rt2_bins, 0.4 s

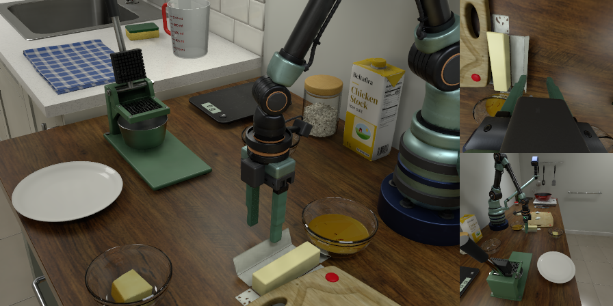R 276 143 898, 1 0 -100, 79 -62 0, 44. Camera 190 825 1435, 18 -85 -50, -98 -21 0

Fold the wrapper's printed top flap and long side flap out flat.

0 137 121 114 128 128 128 115
